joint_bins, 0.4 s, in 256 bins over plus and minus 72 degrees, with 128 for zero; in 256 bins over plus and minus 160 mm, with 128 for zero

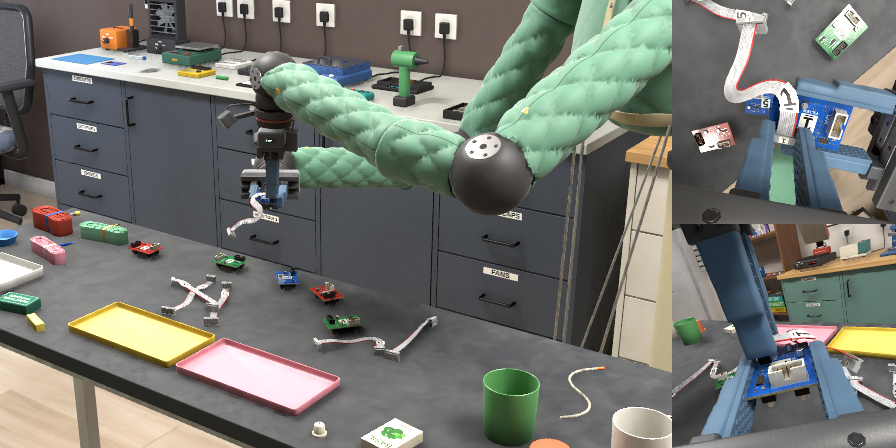R joints 21 17 -26 89 -74 56 -78, 791 10 954, 18 98 -1, 98 -18 0, 39. L joints 57 26 -66 97 59 -98 50, 782 25 980, 5 -1 -100, -19 -98 0, 16. Torso joints 835. Camera 942 1724 1521, -15 -93 -34, -99 16 0

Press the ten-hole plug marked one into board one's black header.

128 128 128 128 128 127 128 68 129 128 129 129 129 126 129 0 128
